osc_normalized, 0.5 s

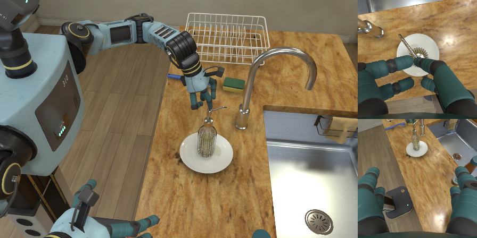R 338 -280 431, 27 77 -58, 92 -38 -8, 112, tips 19 -66 131, 19 66 131, -19 66 131, -19 -66 131. L 488 203 255, 42 -6 -91, -17 -99 -1, 0, tips 2 2 133, 19 -13 106, -19 -12 105, -19 13 106. Camera 476 -524 925, -8 70 -71, 99 12 0

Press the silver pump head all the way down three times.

[-0.003, -0.001, 0.001, 0.000, 0.000, 0.000, -1.00, 0.000, 0.000, 0.000, 0.000, 0.000, 0.000, 0.000, 0.000, 0.000, 0.000, 0.000, 0.000, -0.001, -0.040, -0.169, 0.000, 0.000, 0.000, 1.00, 0.001, -0.017, -0.006, 0.000, 0.000, 0.000, 0.000, 0.000, 0.000, 0.000, 0.000, 0.000]
